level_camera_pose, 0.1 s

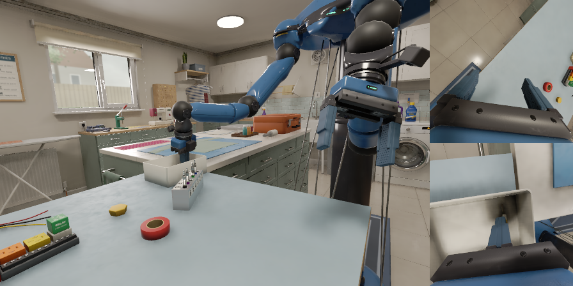R -130 223 828, -6 96 26, 60 -18 78, 0. L 234 81 353, -31 87 -38, -95 -30 10, 94. Camera 256, -1 17 99, 100 4 0
R467556457494596526560482578000 L559520338469587462405470510094

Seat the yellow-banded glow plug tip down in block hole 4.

R471550456485596523560490579022
